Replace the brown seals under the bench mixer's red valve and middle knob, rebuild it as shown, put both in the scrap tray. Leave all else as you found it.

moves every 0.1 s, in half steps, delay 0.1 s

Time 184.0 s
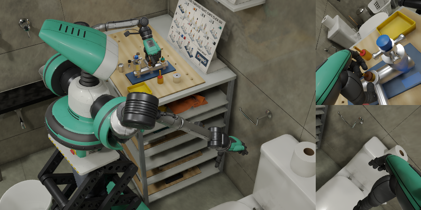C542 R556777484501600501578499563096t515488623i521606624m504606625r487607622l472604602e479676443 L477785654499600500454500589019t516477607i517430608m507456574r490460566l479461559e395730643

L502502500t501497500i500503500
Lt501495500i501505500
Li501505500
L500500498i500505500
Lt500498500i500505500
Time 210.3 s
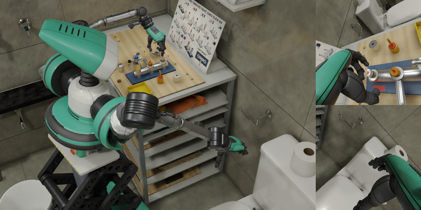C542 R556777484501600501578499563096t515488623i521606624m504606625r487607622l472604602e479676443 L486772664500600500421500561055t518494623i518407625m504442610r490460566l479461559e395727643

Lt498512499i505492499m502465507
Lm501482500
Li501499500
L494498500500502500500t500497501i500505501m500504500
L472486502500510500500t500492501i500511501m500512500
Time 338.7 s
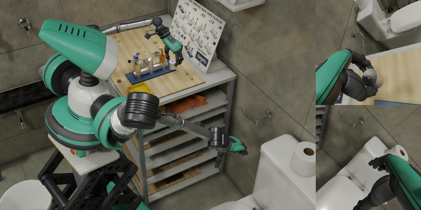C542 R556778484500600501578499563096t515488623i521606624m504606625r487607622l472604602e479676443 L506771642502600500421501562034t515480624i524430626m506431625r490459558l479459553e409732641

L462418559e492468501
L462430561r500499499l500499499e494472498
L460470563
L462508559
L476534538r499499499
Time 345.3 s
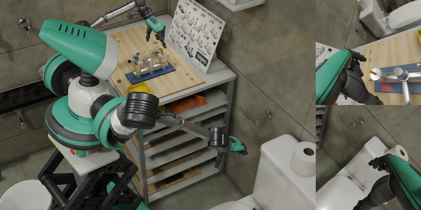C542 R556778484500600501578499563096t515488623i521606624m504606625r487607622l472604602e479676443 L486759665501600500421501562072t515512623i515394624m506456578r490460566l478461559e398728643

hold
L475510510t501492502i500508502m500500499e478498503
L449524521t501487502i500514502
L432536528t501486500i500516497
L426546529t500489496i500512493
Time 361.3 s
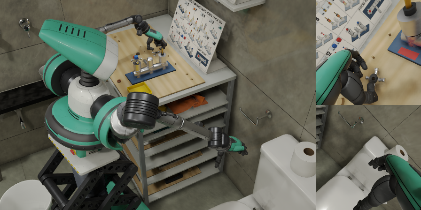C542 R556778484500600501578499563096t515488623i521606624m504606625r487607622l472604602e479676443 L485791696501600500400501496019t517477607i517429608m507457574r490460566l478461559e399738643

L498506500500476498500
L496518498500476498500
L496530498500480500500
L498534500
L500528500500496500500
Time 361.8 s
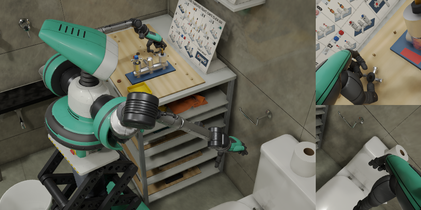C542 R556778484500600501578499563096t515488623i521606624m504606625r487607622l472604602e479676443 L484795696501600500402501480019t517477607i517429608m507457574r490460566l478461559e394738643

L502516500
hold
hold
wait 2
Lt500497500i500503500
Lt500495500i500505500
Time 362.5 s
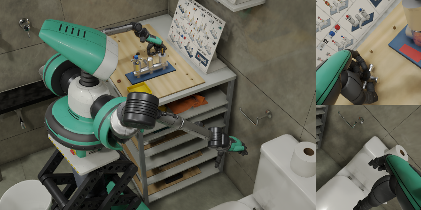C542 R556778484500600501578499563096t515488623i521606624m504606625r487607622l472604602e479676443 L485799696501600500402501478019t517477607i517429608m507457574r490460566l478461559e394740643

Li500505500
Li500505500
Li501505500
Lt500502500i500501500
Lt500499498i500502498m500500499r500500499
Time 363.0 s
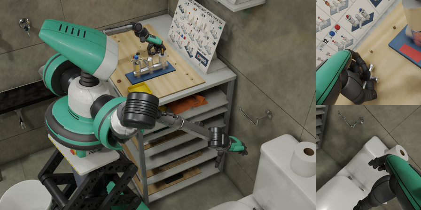C542 R556778484500600501578499563096t515488623i521606624m504606625r487607622l472604602e479676443 L485799696501600500402501478012t517473607i517435608m507457574r490460566l478461559e394740643

Lt501495497i501505497m500500497r500500497l501500497
Lt501493497i501506497
L500496500m500500497r500500497
L500490500t500493498i501508497m500500497r500500497l501499498
L500480498m500500497r500500497l501499498
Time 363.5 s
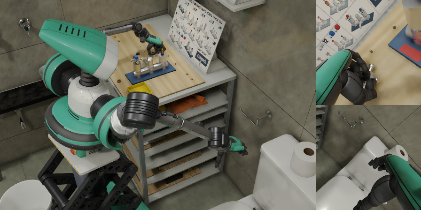C542 R556778484500600501578500563096t515488623i521606624m504606625r487607622l472604602e479676443 L485799696501600500402501478011t517472606i518436607m507457571r490460563l479461556e394740643

L501460492500504500500m500500497r500500497l500500498
L505438482500508500500m500500497r500500497l500500498e492472503
L508424463500516500500e490468503
L511418449500522500500m500500497r500499498l500499498e488472501
L514418443500526500500e498474502
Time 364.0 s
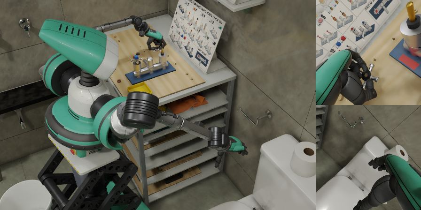C542 R556778484500600501578500563096t515488623i521606624m504606625r487607622l472604602e479676443 L486786692501600500401501485010t517471606i518436607m507456566r491460559l479460553e392735644

L516418441498526500500e502474500
L516418439498528500500m500499499r499499499l500499499
L516422437500528500500
L520442431500532502500
L519466429500532502500r500499499
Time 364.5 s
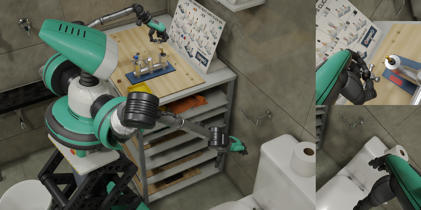C542 R556778484500600501578500563096t515488623i521606624m504606625r487607622l472604602e479676443 L490765676501600500400501510010t517471606i518436607m507456563r490459557l478459551e392728643

L516496441500526500500
L511518459498518500500
L507520480498510500500
L502512494
hold
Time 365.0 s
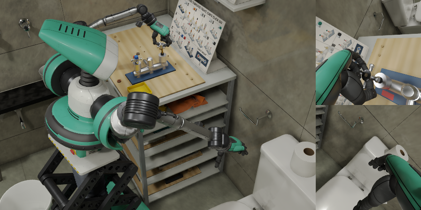C542 R556778484500600501578500563096t515488623i521606624m504606625r487607622l472604602e479676443 L494764662501600500405501530011t517471606i518436607m507456563r490458556l478458551e395729643

hold
hold
L500502500
L498506500
L498510500e496496500
L498510500
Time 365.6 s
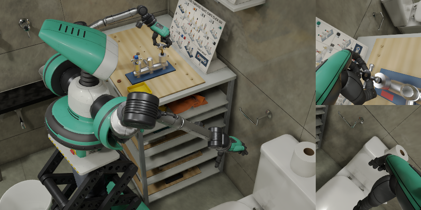C542 R556778484500600501578500563096t515488623i521606624m504606625r487607622l472604602e479676443 L494765662501600500405501530011t517471606i518436607m507456563r490458556l478458551e394729643

L500508500
L500510500
L500512500
L500510500
L498510498
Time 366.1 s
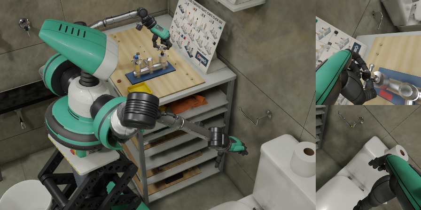C542 R556778484500600501578500563096t515488623i521606624m504606625r487607622l472604602e479676443 L494768663501600500405501530011t517471606i518436607m507456563r490458556l478458551e394729643

L498510498
L500510500
L500510500
L500510500
L500510500
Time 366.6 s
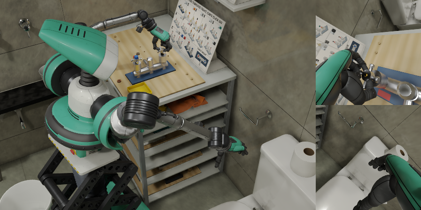C542 R556778484500600501578500563096t515488623i521606624m504606625r487607622l472604602e479676443 L494771663501600500405501530010t517471606i518436608m507456563r490458556l478458551e394731643

hold
hold
hold
hold
Lt501495498i501507497r500499500
Lt500498499i500503499
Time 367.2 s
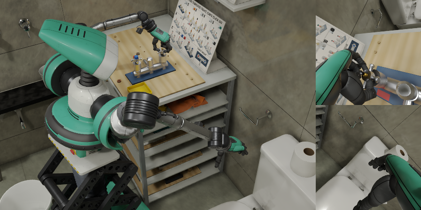C542 R556778484500600501578499563096t515488623i521606624m504606625r487607622l472604602e479676443 L494772663501600500405501530010t517471606i518436608m507456563r490458556l478458551e394731644

Lt500501500i500499500r500501500
Lr500501500
L498488498t499502500i500499500
L498474498t499503500i500498500
L500466500t499505500i499495499m500500501
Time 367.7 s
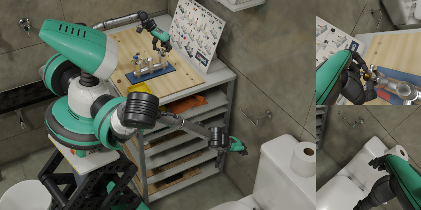C542 R556778484500600501578500563096t515488623i521606624m504606625r487607622l472604602e479676443 L493771662501600500405501530014t517473607i517434608m507456563r490458556l478458551e393731643

L498466502t500504500m500501505r500502503l501502503
L485462509m500502507r500501506l500502505
L473456518m500501507r500501505
L467464522m500500506
L467480520i500500501r500500502l500500502
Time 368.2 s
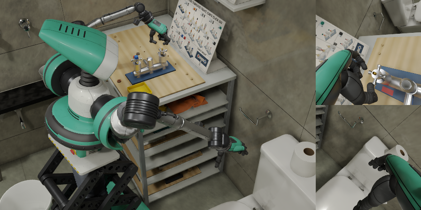C542 R556778484500600501578500563096t515488623i521606624m504606625r487607622l472604602e479676443 L490760665501600500405501530020t516477607i517429607m507457571r490460562l478461556e392728643

L479494511r500500502
Lr500500502l501500502
Lr500500502
Lr500500502l500500502
Ll500500501
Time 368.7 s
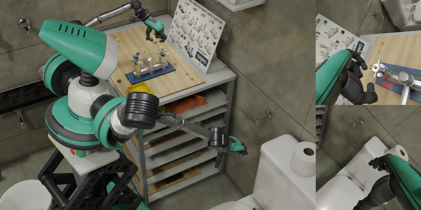C542 R556778484500600501578500563096t515488623i521606624m504606625r487607622l472604602e479676443 L486759667501600500405501530020t517477607i517429608m507457574r490460565l479461559e390728644

Lt501502504i500496506m499500505l500500501
Lt501510513i501486514m498495523
Lt500523516i502474515m498472543
Lt499529511i504472508m501448542
Lt499522504i505484502m501446525
Lt498510499i505494499m501465506
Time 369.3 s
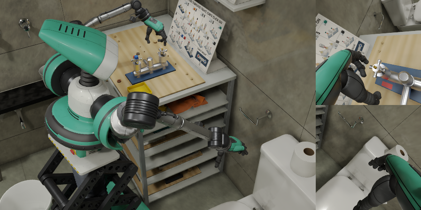C542 R556778484500600501578500563096t515488623i521606624m504606625r487607622l472604602e479676443 L486759667501600500405501530070t517500624i519400625m505430619r490460566l478461559e390728644

Lt499504499m501485500
hold
Lm500498500
L496500502t500494501i500506501m500502500
L475500518500508500500t500489501i500512501m500508500e492496501
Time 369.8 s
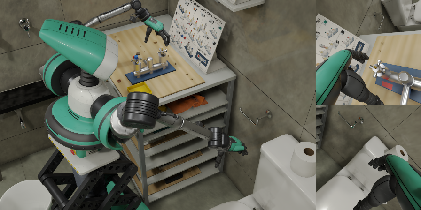C542 R556778484500600501578500563096t515488623i521606624m504606625r487607622l472604602e479676443 L486759667501600500405501530096t515512623i524395624m506394625r490460566l478461559e390728644

L448504535500516500500t500488501i500515501m500512500e480498499
L431526545500520500500t499488500i500513500m500512500
L425550549500522500500t500488500i500513500m500512500
L425564551500524500500t500487500i500512500m500512500
L427566551500524500500t500487500i500512500m500512500
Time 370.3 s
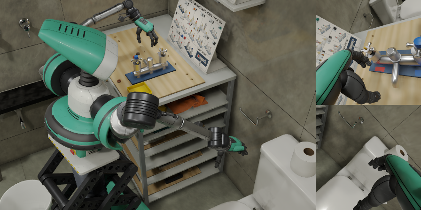C542 R556778484500600501578499563096t515488623i521606624m504606625r487607622l472604602e479676443 L470767678501600500411501546063t515492624i524417625m506412625r490460566l478461560e384730643

L429570547500522502500t500489500i500512500m500512500
L435570542500520502500t500491500i500505500m500512500
L454562531500514500500t500492500i500505500m500507500
L473552518500508500500t500497500m500505500e504510500
L488530507t500497500m500504500
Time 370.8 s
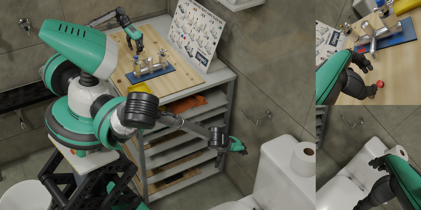C542 R556778484500600501578499563096t515488623i521606624m504606625r487607622l472604602e479676443 L454785688501600499420501560032t515476625i524430625m506429625r490460566l478461560e383736643

L496508502t500497499i500502499m500503499
Lt500499500i500501500m500501500
hold
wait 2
L502522502t500499500
L504542506
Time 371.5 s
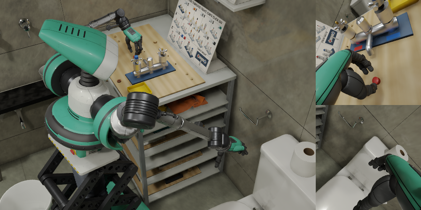C542 R556778484500600501578499563096t515488623i521606624m504606625r487607622l472604602e479676443 L453787689501600500421501561028t515475625i524433625m506432625r490460566l478461560e383737643

L502540504
L502526500
L500512500
hold
hold
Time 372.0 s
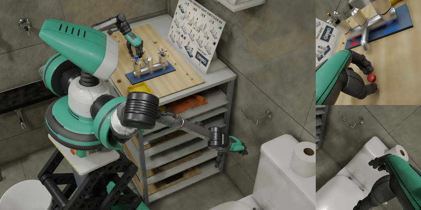C542 R556778484500600501578499563096t515488623i521606624m504606625r487607622l472604602e479676443 L454795690501600500421501561027t515474624i524433625m506432625r490460566l478461560e386740643

hold
L500500500t500497500i500503500m500503500
L500498500t500495500i500505500m500505500
Lt500495500i500505500m500505500
Lt500495500i500505500m500505500
Lt500495500i500505500m500505500
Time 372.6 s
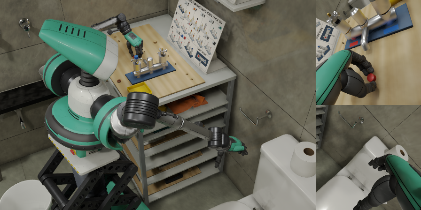C542 R556778484500600501578500563096t515488623i521606624m504606625r487607622l472604602e479676443 L454795690501600500421501561019t515470625i524437625m506436626r490460566l478461560e386740643

Lt500498500i500506500m500506500
Lt500498499i499502499m500501499
Lt501489496i499504498m500504497r500500499l500500499
Lt502479493i498507497m499507496r500500497l501500497
Lt502476491i498511496m499510495
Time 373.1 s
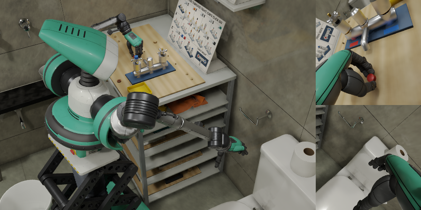C542 R556778484500600501578499563096t515488623i521606624m504606625r487607622l472604602e479676443 L454795690501600500421501561014t515468624i524440625m506440625r490460566l478461559e386740643

Lt502478492r500500497l501499497
L500498500i498512496r500500497
L500492500t502480493m500510496r500500497l500500498
L502480498r500500497l500500498
L509458491
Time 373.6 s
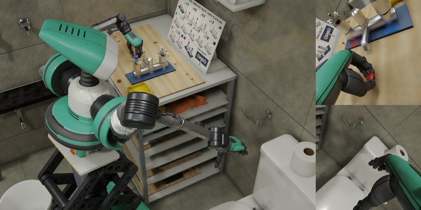C542 R556778484500600501578500563096t515488623i521606624m504606625r487607622l472604602e479676443 L454794690501600500421501561010t515466624i524441625m506440625r490460561l479460555e386739643

L523440481t502479492r500499497l500499498
L544430467
L561428456e514472501
L571430451r499499499l500499498
L571432449
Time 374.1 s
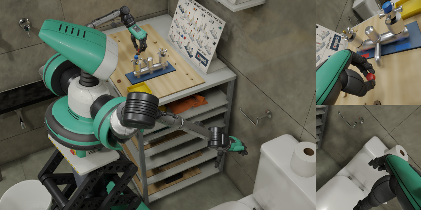C542 R556778484500600501578499563096t515488623i521606624m504606625r487607622l472604602e479676443 L463779683501600500421501561010t515466624i524441625m506440625r491459557l479459552e386734644

L571432449
L571432449r500498499
L573438447
L573448447e550472493
L561478456
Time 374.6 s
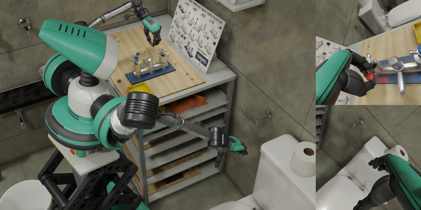C542 R556778484500600501578500563096t515488623i521606624m504606625r487607622l472604602e479676443 L483761669501600500421501561010t515466624i524441625m506440625r490457556l478458551e397728643

L546506467
L523518483
L508510495
hold
hold
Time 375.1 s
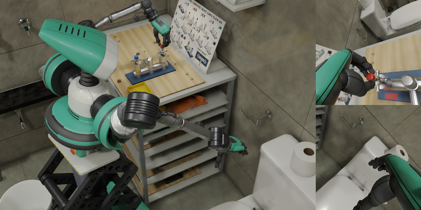C542 R556778484500600501578500563096t515488623i521606624m504606625r487607622l472604602e480676443 L493760662501600500421501561010t515466624i524441625m506440625r490457556l478458550e403727642

hold
L498502500
L498508502
L498510502
L498510500
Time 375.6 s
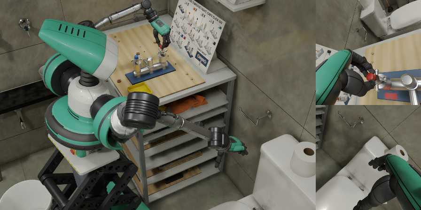C542 R556778484500600501578499563096t515488623i521606624m504606625r487607622l472604602e479676443 L493761662501600500421501561010t515466624i524441625m506440625r490457556l478458550e403727642

L500510500
L500510500
L500510500
L500510500
hold
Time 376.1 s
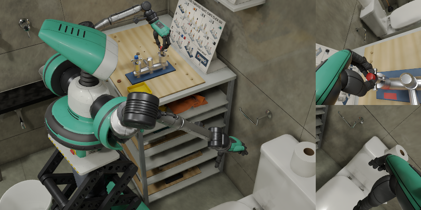C542 R556778484500600501578499563096t515488623i521606624m504606625r487607622l472604602e479676443 L493764662501600500421501561010t515466624i524441625m506440625r490457556l478458550e403728642

L498502500
hold
Lt503480493i497512495
L498500500t504476490i497514494m499512494
L498504500t504475490i497515494
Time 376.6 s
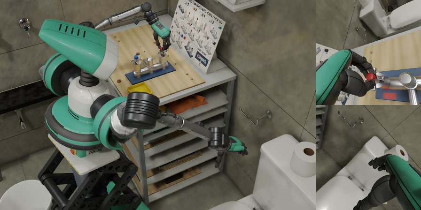C542 R556778484500600501578500563096t515488623i521606624m504606625r487607622l472604602e479676443 L493765662501600500421501561010t515466624i524441625m506440625r490457556l478458550e403729642

L498508500
L500510500
L500512500
L500516500
L500518500
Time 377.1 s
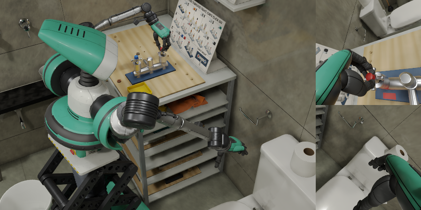C542 R556778484500600501578499563096t515488623i521606624m504606625r487607622l472604602e480676443 L493765662502600500421501561009t515465624i524442625m505441624r490457556l478458550e403729642

L498522500
L498524502
L498528502t504474489i497511496
L498532502
L498534502
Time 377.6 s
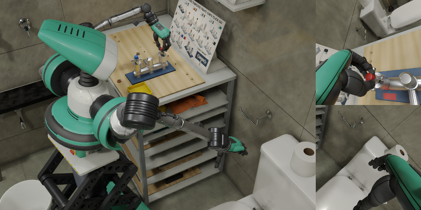C542 R556778484500600501578499563096t515488623i521606624m504606625r487607622l472604602e480676443 L493766662503600500421502561009t514466624i524443625m505442623r490457556l478458550e402730642

L502502504500500500500
L500502504500500502500
hold
L500506502500500502500
R500500500 L500506502
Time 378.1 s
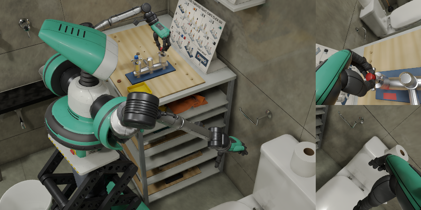C542 R556778484500600501578499563096t515488623i521606624m504606625r487607622l472604602e479676443 L493766662502600500421502561009t515466624i523442625m505441624r490457556l478458550e402730642

hold
L500500502500500500500
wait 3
L500500500
Lt502475490i498513495m500512495
hold
hold
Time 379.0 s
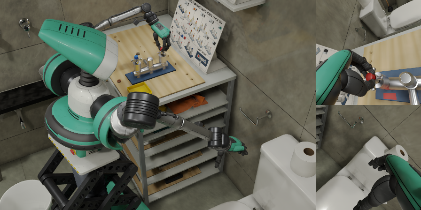C542 R556778484500600501578499563096t515488623i521606624m504606625r487607622l472604602e479676443 L493765662502600500421502561009t515465624i524442625m505441624r490457556l478458550e402730642

hold
L500504500500500502500t501487496i498506498m500506498
L498506500t500499500i499500500m500501500
Lt500501500i500499500m500499500
L498504502500500502500t500501500i500498500m500498500
L498490502t500501499i500498500m500497500
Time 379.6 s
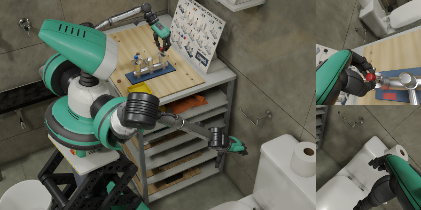C542 R556778484500600501578499563096t515488623i521606624m504606625r487607622l472604602e480676443 L493766662502600500421501561013t515468624i524441625m505440624r490457556l478458550e403730642

L496474502t500502500i500498500m500497501
L487462513t500506500i500493500m501493501r500502504l500501503
L475462524i499493499m501493500r500501503
L472478528i499495499m501496500r500502506l501502506
L476494528i500499500m501500500r500500504l500501503
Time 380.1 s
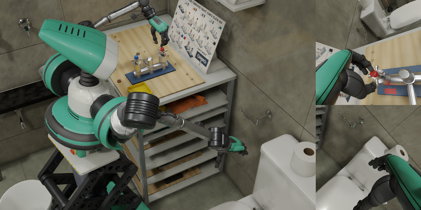C542 R556778484500600501578499563096t515488623i521606624m504606625r487607622l472604602e480676443 L489758665501600500421501561027t515473624i524432625m506431625r490458559l478459553e402728642

L485500517r500500504
Lr500500502l500500502
L500500500r500500502
hold
Lr500500501l501500502
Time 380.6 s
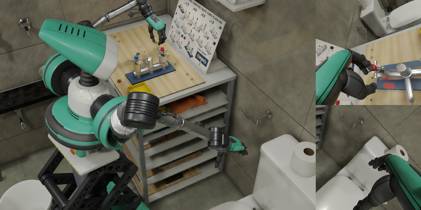C542 R556778484500600501578499563096t515488623i521606624m504606625r487607622l472604602e480676443 L487758668501600500421501561027t515474624i524432625m506432625r490459564l478460558e402727642

Lt500504501i499495501m500504498
Lt500516503i497482503m499516486r500501501
Lt500528501i496470501m499523469
Lt501531498i495471497m500517459
Lt501522496i494482495m501507468
Lm501502485
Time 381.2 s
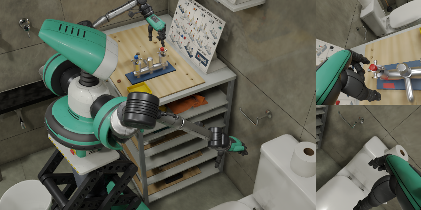C542 R556778484500600501578499563096t515488623i521606624m504606625r487607622l472604602e480676443 L487758668501600500421501561057t515501626i520402627m505456592r490460566l479460559e402727642

Lm500500494
hold
Lm500499498
L496502502500498500500t500492501i500502500
L483514519500492500500t500486501i500508500
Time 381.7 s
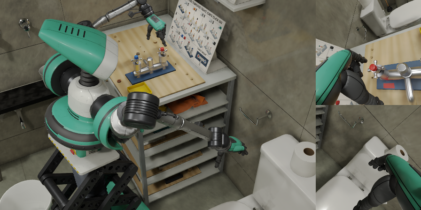C542 R556778484500600501578499563096t515488623i521606624m504606625r487607622l472604602e480676443 L487758669501600500421501561070t515512623i515398625m506457575r490460566l479460559e402727642

L466528538500486500500t500485499i500510500
L453540551500480500500t500487492i500508498
L446550558500478500500t500486484i499509490e454514505
L446558558500478500500t500490485i500512482e460514505
L450562557500478500500t501490491i501510485e464520500
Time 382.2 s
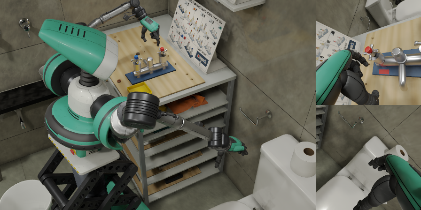C542 R556778484500600501578499563096t515488623i521606624m504606625r487607622l472604602e480676443 L477767679501600500413501550039t516489616i515414623m506456574r490460566l479460559e393731643

L449566555500478500500t501491497i502509493e470522500
L449568553500478500500t500498499i500501498e474522500
L451564553500478500500t500494498i501506497m500500498r500500498l500500499e480520499
L455562549500480500500t500499500i500504500m500501500r500500501l500501500e488520499
L464548540500484500500t500499500m500500501r500500501
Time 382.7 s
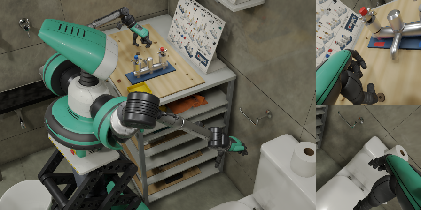C542 R556778484500600501578499563096t515488623i521606624m504606625r487607622l472604602e480676443 L463785694501600499405501530022t516478606i517426607m506456574r490460565l479460559e386736643

L476532528502490500500t500500501i500501501m500500501
L487518513502496500500t501496499i501505498m500500499r500500499l500500499
Lt501500500i500501500m500500499r499500500l500499500
Lt500501500i500499501m500500501r500500501
Lm500500501r500500501l500500501
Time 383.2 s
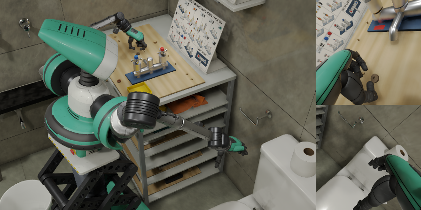C542 R556778484500600501578499563096t515488623i521606624m504606625r487607622l472604602e480676443 L458793700501600500403501522016t517475606i517432607m506457574r490460566l478461559e385739643

Li500499500
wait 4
L502498500
hold
hold
hold
L498500498
L496500496
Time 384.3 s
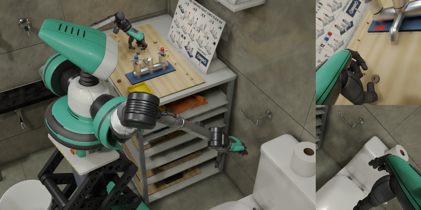C542 R556778484500600501578500563096t515488623i521606624m504606625r487607622l472604602e480676443 L458793700501600500403501523018t517476606i517430608m506457575r490460566l478461560e385739643

hold
hold
hold
L500520500
L500538502
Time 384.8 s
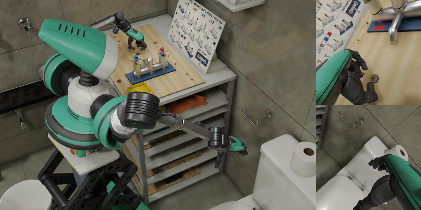C542 R556778484500600501578499563096t515488623i521606624m504606625r487607622l472604602e480676443 L457793700501600500403501523018t517476606i517430608m506457575r490460566l478461560e384739643

L500538502
L500524500
L500512500
hold
hold
